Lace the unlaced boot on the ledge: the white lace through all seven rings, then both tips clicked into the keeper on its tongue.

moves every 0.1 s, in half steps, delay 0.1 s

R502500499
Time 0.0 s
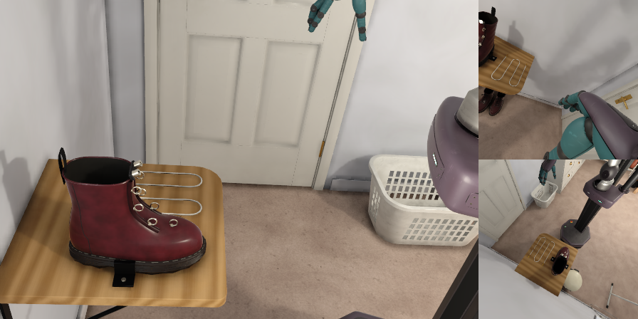C537 R567594508500600500403500525096t515488623i521606624m504606625r487607622l472604602e627488444

Rm500498500
Ri498500500m500481499r500489501l500498501
Ri496500500m500456485r500458494l502476507
Ri495500500m502444462r502436467l506446496
Rm502458456r503448447l507438468
Ri498500500m502481468r502475456l504461454
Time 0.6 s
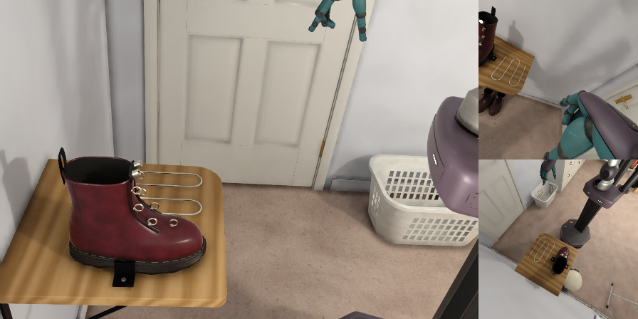C537 R567594508500600500403500525076t515488623i517605624m505553600r488551604l476564606e627488444

Rl502488462
Rm500499494l500500484
Rm500500495r500501495l501500495
B503496504
B509488516
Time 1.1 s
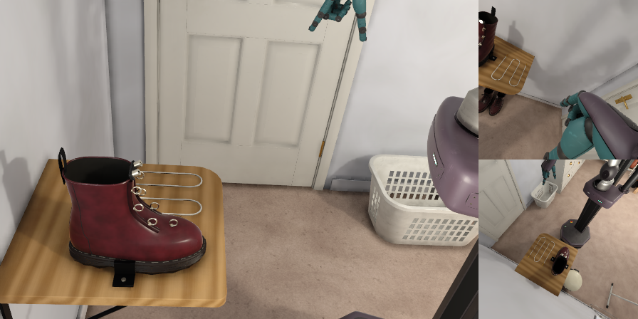C537 R567594508500600500403500525072t515488623i516605624m506543575r490540568l479538561e627488444

R499500503l500501499 B518476531
B527465544
B533457552
B536454557
B536455558
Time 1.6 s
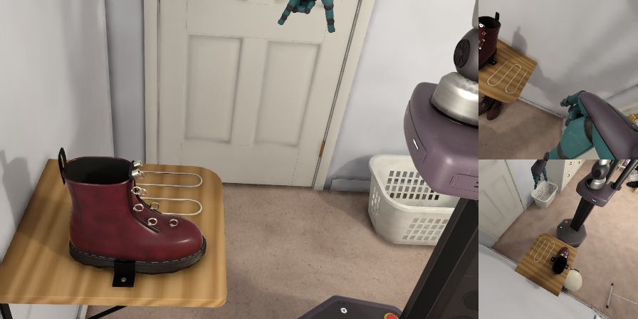C537 R546594516500600500401500511072t515488623i516605624m506543574r490540566l479539560e617488459

B533459554
B527466545
B519475533
B510486518
hold
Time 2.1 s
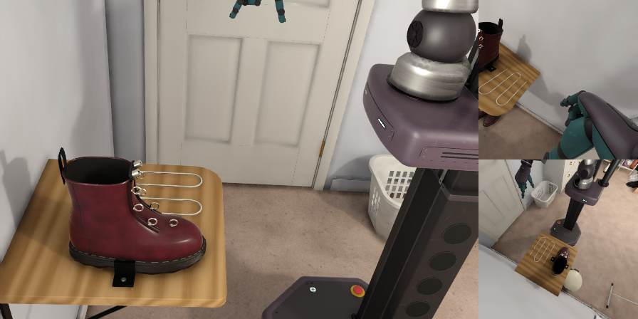C537 R521595521500600500400500495072t515488623i516605624m506544574r490540566l479539560e599488477

hold
hold
hold
hold
R500500500
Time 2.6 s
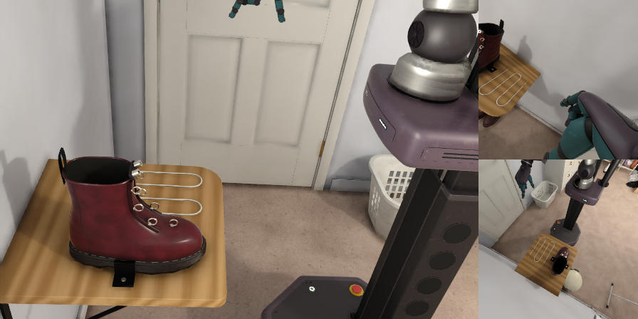C537 R521594520500600500400500494072t515488623i516605624m506544574r490540566l479539560e598488478

hold
hold
R502502500
R502512500e500512500
R502526500e500526500
R500542500e500542500
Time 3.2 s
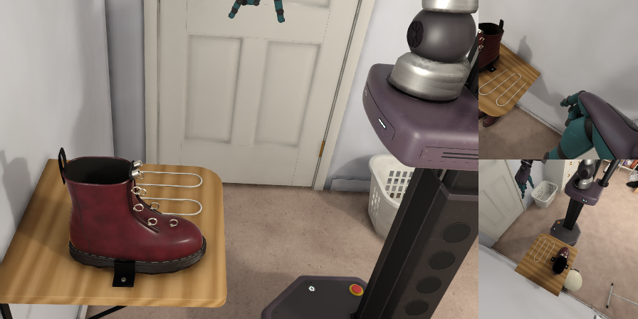C537 R521595521500600500400500494072t515488623i516605624m506544574r490540566l479539560e598488479

R500554500e500552504
R500564500e499558508
R502564500e498558506
R502560500e500558502
R502560500e500558502
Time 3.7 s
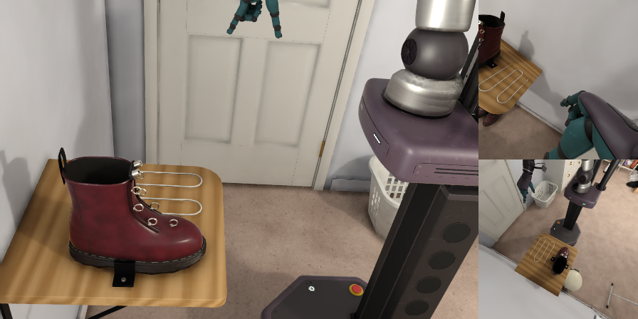C537 R521606521500600500400500494072t515488623i516605624m506544574r490540566l479539560e597498480

R502558498e500558500
R500558498e500558500
R500556500e500558498
R500556500e500558500
R502554500e500556498
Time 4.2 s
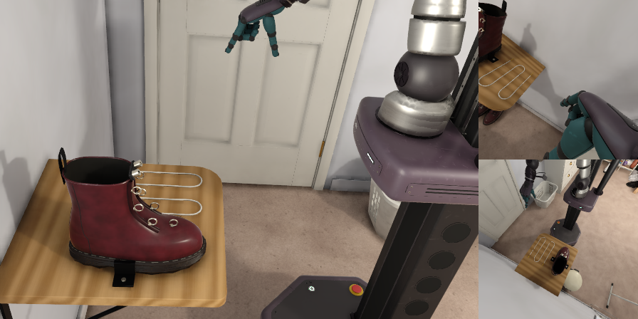C537 R521618521500600500400500494072t515488623i516605624m506544574r490540566l479539560e597509480

R502554500e500556498
R502554500e500556498
R502554500e500556498
R500548500e502554494
R500536500e503548490
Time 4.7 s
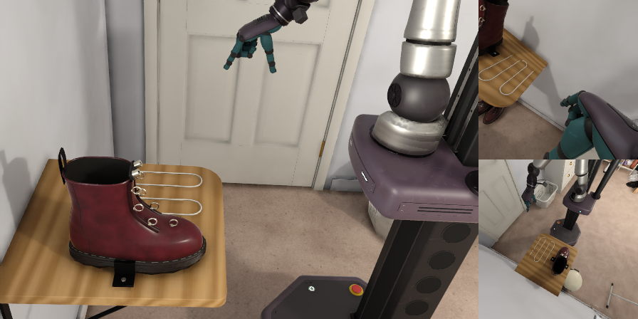C537 R521629521500600500400500494072t515488623i516605624m506544574r490540566l479539560e597521480

R500522498
hold
hold
R502502500
hold
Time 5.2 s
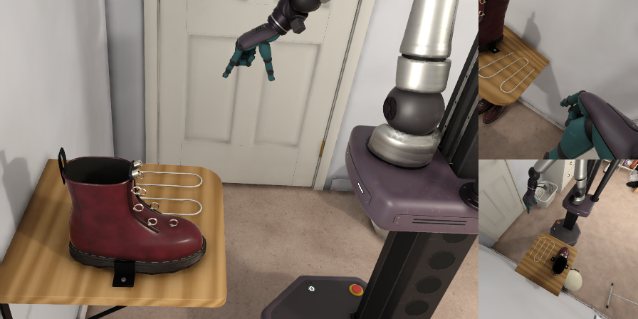C537 R521633521500600500400500494072t515488623i516605624m506544574r490540566l479539560e598527478

R502500500
hold
R498500498502500500500t500505501i499495501
R481502485510504493500t500512501i499489501
R462506472519508489500t500512501i500487501
R449508461527510486500t500511499i500487495
R443506458529510488500t500510493i500487488
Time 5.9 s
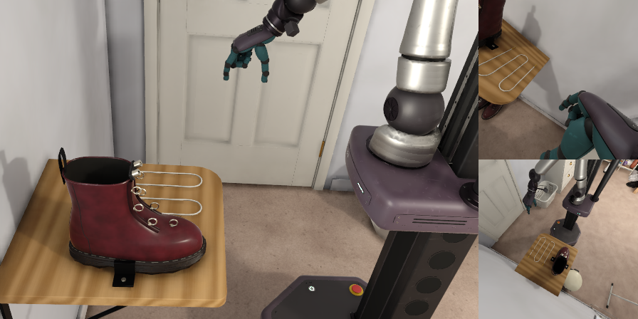C537 R518634519504600506400504497054t515499624i515593625m506544574r490540566l479539560e596526477

R441506458529510490500t500513485i501487483
R441506458528508492500t500511484i501490487
R435506454528506494500t501511489i502490494
R427508449530504498500t501512495i501490499e443504462
R420508443530500500500i501488500e437508456
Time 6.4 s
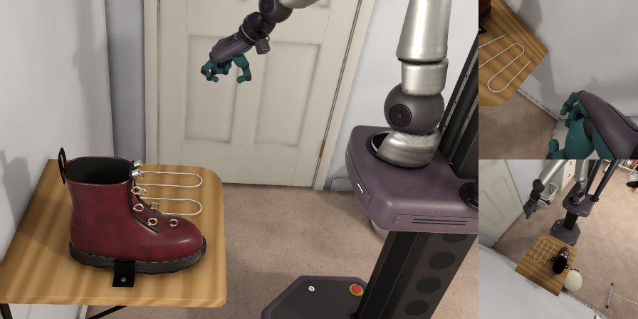C537 R506636511512596524401512504026t516517608i517573608m506544574r490540566l479539560e589526470

R416510439526496506500t501510499i500495500e435510452
R414510437523490515500i501495500e436512446
R409510434517484521500t501505500i501496500e433516432
R403512428512474529500t500501500i500499499
R395514421506462538500t500498499i501496498m500500499r500500498l500500499e417534397
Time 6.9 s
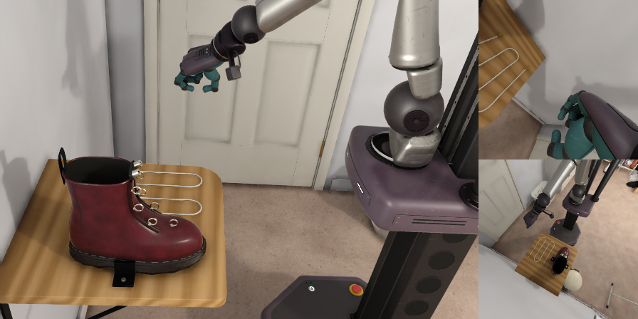C537 R490638501506592539400506502009t517529607i518564608m506543574r490540566l479539560e576528461

R388514417505448544500t500501500i500499500m500500501r500500499l501500500e411544402
R388516417503436548500t500499499i500499500m500500501
R397520421503428546500t501503499i500498499m500500499r500500499l500500499
R407530424505420540500t500500499i500499500m500501500r500500501l500500501
R431550422510416529500t500503499i500497499m500500498r500500499l500500499
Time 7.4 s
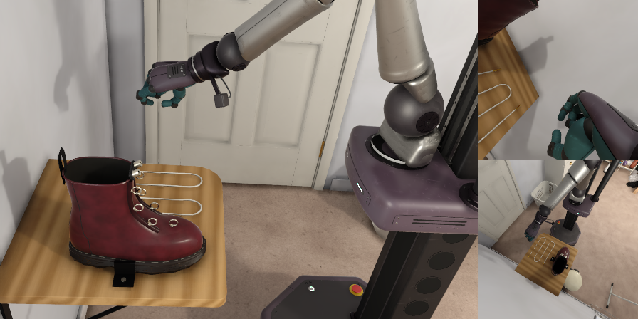C537 R465641484463586536410477463007t518530606i518561607m506543574r490540565l479539559e559536445

R451570419513414517500t500502501i500501501m500500501r500500501l500500501
R467584418516414501500t500502500i500499500m501500500l501500500
R475588417517414485500t500501501i500501501m500500501l500500501e422572509
R475586421516418469500e430572499
R475582425515424455500e433578488
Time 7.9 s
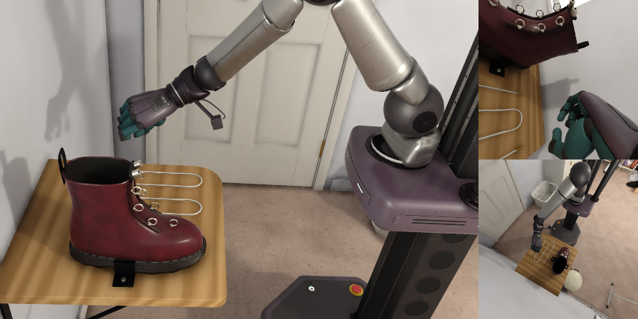C537 R455654468444581518443477421004t518533606i518561607m507543574r490540566l479539559e541549447

R475576431512432443500e433590482
R476572435512438435500
R476566441508444431500
R476564445503450430500
R481566453502458436500
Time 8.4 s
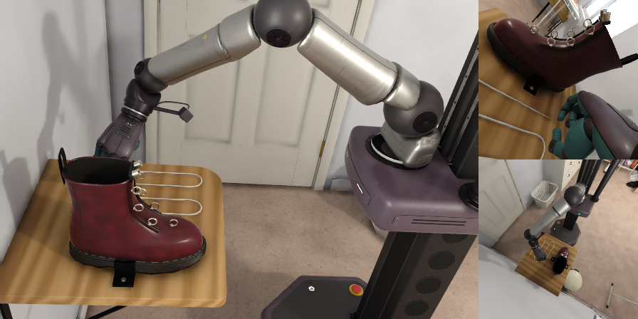C537 R450671451476597502486498401005t517533606i518561608m506543574r490540566l478539560e527568444

R486568463500466444500
R492570474500478462500
R497566486
R502548494
R502526498
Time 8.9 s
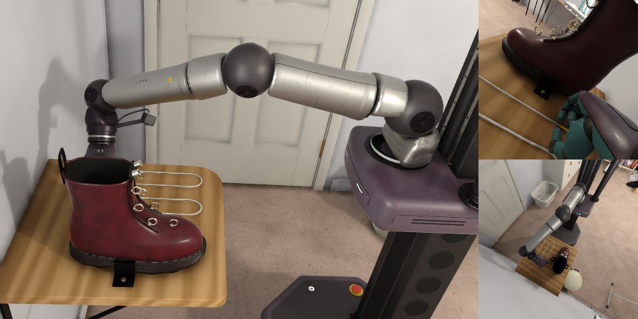C537 R448685446507600501504500400005t517533606i518561608m506543574r490540566l478539560e516596449

hold
hold
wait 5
R504498502
hold
hold
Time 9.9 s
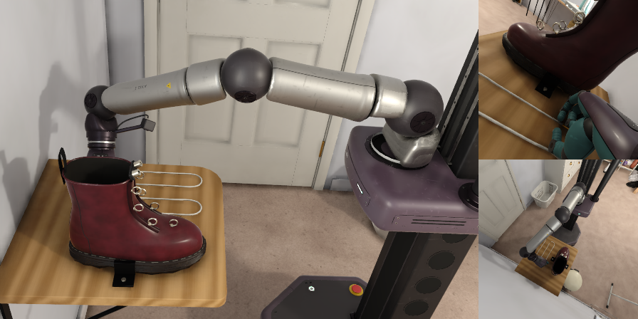C537 R448687445507600500504500400005t517533606i518561608m506543574r490540566l478539560e516599449

hold
R497504492500494500500
R493510484500488500500
R489516481500484500500
R489518481500484500500
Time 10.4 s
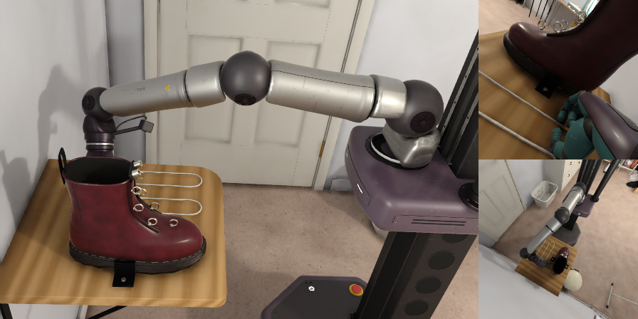C537 R448688444507600501508500400005t517533606i518561608m506543574r490540566l478539560e516600449

R493518486500488500500
R497516492
R502516496t500499501i499502501
R502516498
hold
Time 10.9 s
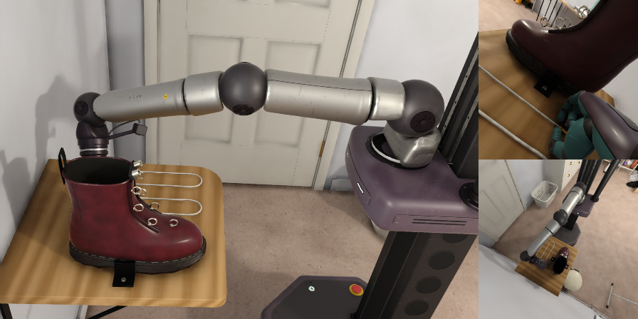C537 R446689442507600501514500401004t518533605i519560606m506543574r490540566l478539560e515607451

Rt499499502i499503503
hold
Ri498504503
Rt498498502
Rt498498503i498505504
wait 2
R492514499500516500500i498506504
R484512499502528500500t497498503
R484512499502528500500i498506504
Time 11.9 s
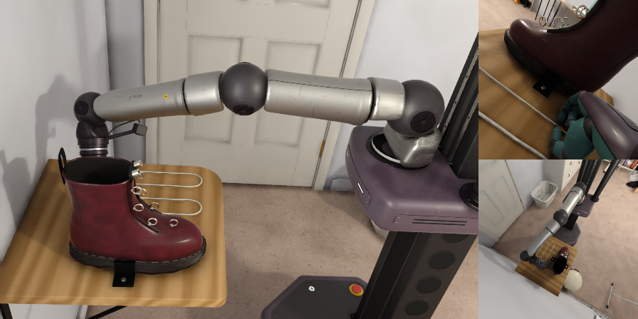C537 R445689442507600501511500401004t518533606i518561607m506543574r490540566l478539560e515607451

Rt497497503i498506504
hold
Rt498496503
hold
Ri498505504
Rt499502502i499498503
Rt500503500i500496501
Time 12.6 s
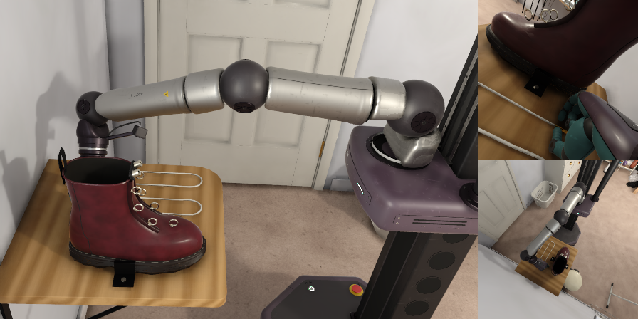C537 R444689441507600500502500400004t517533606i518561608m506543574r490540566l478539560e515605451

Ri500495500
Rt501503500i501495500
hold
Ri500496501
Rt500496500i500496501
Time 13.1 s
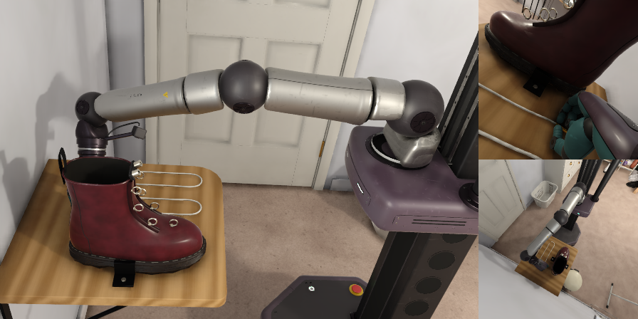C537 R443689441507600500501500400000t518537606i519556607m506543574r490540566l478539560e515606451

hold
Rt500496501i500497501
Rt500501500i500501500r500500499l501500499
Rt500504499i500499500m500500497r500500497l501500497
hold
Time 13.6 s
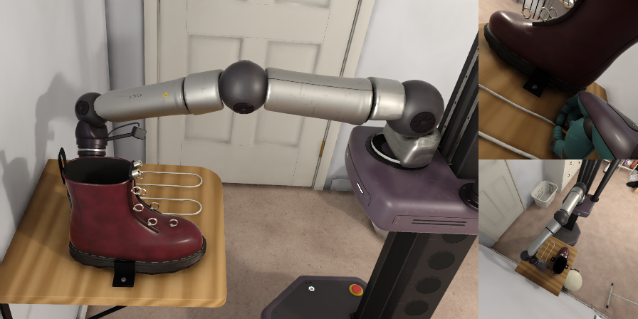C537 R443690441507600501501501400000t518536605i519553606m506543574r490540566l479539559e515606450

Rm500500497r500500497
Rm500500497r500500497l501500498
R504508506
R504504506m500500497r500500497l500500498
R504496506m500500497r500500497l500500498
R504490506
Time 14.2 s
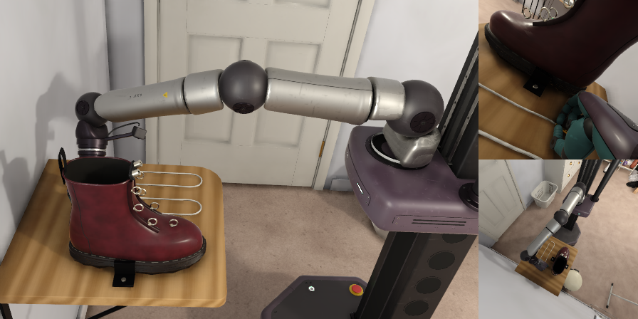C537 R443690441507600501501501400000t518537605i519553606m506543568r490540560l479539555e515606450

R504484504t500502500m500500497r500501498l500501498
Rt501503500i501497499m500501498
R502488500m500501498
Ri501496498r500501499l500501499
Rt500503499
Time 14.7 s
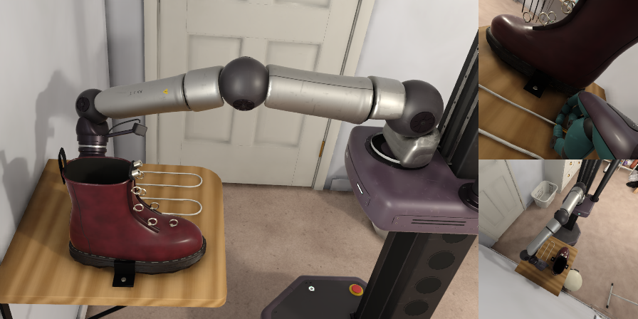C537 R444688442507600501501501400000t518538606i520553607m506544564r490541558l478540553e515603450

Rr500501499l500501499
Ri500496498r499501499
Rm500500499
hold
R504496502
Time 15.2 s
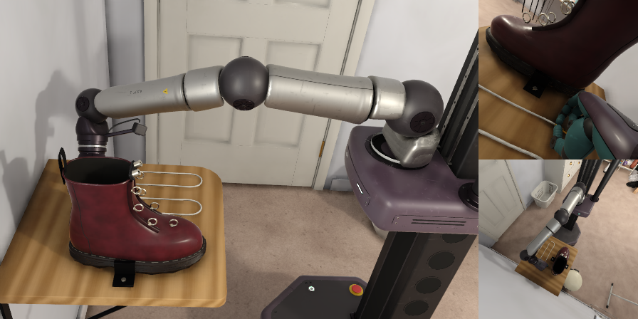C537 R443687442507600501501501400000t518537606i519553607m506544564r490542557l478542552e515603450

R508478503
R518456505500496502500
R539432508504482504500
R563418508510464507500
R585418509517444511500
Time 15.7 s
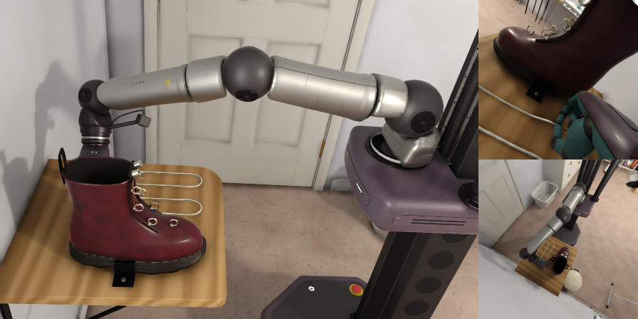C537 R447681442506600502506502400000t518537606i519553608m506544563r490542557l478542552e516597448

R603424507523430515500e553382420
R617430508527422518500
R625430508529418520500
R631432506528418522500
R630438498526416524500
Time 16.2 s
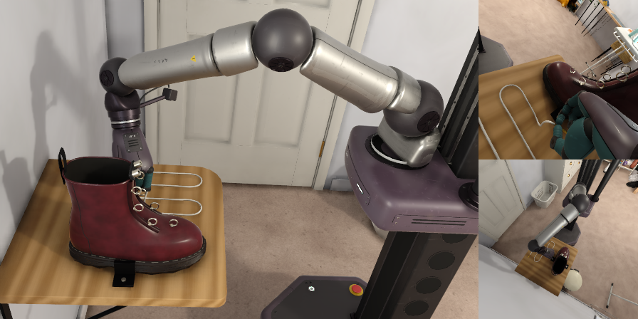C537 R466666444488598518549521416000t518537606i519553608m506544563r490542557l478542552e527573432

R621458474524416525500
R605482447522414523500
R588500428519414521500
R575512419519416517500
R559516428517426513500
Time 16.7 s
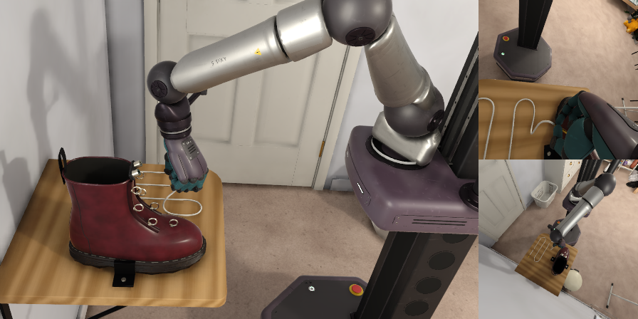C537 R487660436462591517581542459000t518537606i519553608m506544563r490542557l478542552e550553417

R544518441515438509500
R522524463510460505500
R505530480506478504500
R495524492
hold
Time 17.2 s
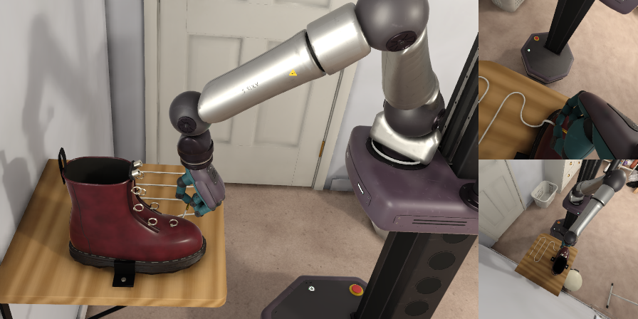C537 R492665426452587510587549492000t518537606i519553608m506544563r490542557l478542552e560551409

hold
hold
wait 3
R496502496
R489504489500498498500
R483504485
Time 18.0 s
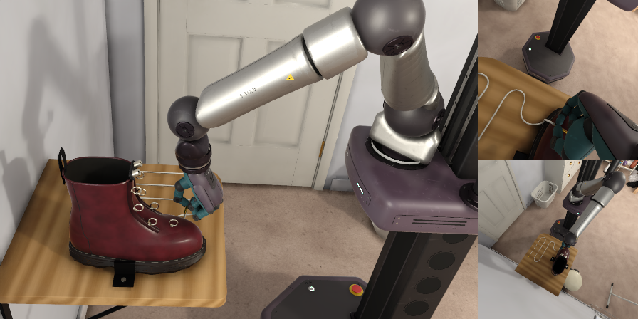C537 R491666426452587510587549492000t518537606i519553608m506544563r490542557l478542552e559552408

R481504483
R481504483
R483504485i501495497r500501500
R489504489
R494502494
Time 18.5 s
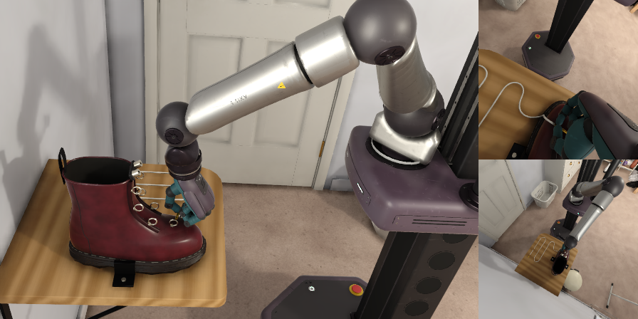C537 R487667422453588509587548493000t518537606i519552607m506544563r490542557l478542552e557555407

R498500494
R500498494
R499498490
R501496486
R501496484
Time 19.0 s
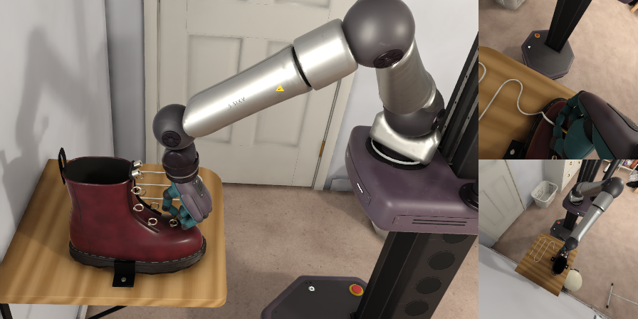C537 R487667420453588509587548493000t518537606i519552607m506544563r490543557l478542552e556556406

R501496482
R499496480
R499496480
hold
R502496494
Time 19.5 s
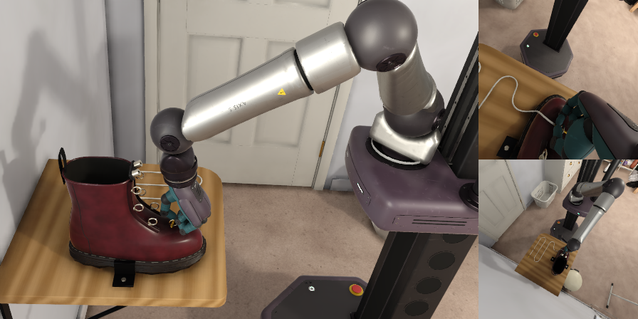C537 R486667416453588509587548493000t518537606i519552607m506544563r490543557l478542552e557557405

hold
hold
Rt500502499i501498498
Rt499500500i500499500
Rt500498500i500502500
Rt500495500i499505500
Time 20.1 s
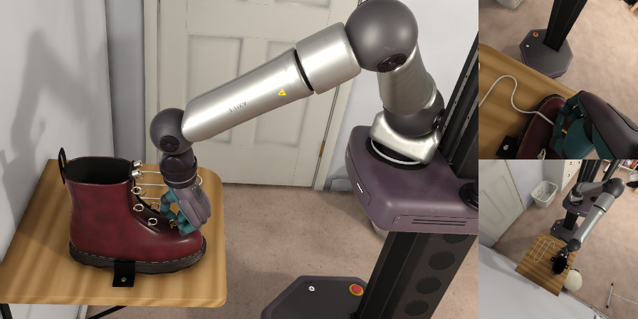C537 R486667416453588509587548493000t518537606i519552607m506544563r490543557l478542552e557557405

Rt500493500i499509500m500500502r500500502l500500501
Rt499493500i499509500m500500506r500498503l501498503
Rt499497500i499508500m500498507r500497504l500499503
Rt499502500i499502500m500499507r500499503l501498505
Ri500499501m500500505r500500502
